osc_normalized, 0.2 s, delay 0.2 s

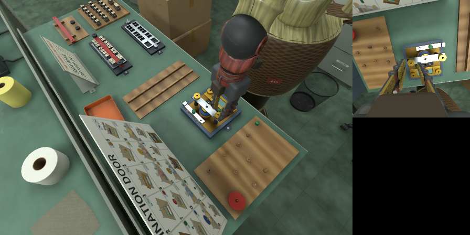R 465 -221 122, -1 1 -100, -69 -72 0, 36. Base. Camera 784 -268 635, -44 -15 -88, -24 97 -4

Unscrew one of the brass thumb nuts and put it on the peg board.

[-0.003, 0.003, -0.003, 0.000, 0.000, 0.000, 0.46, 0.000, 0.000, 0.000]
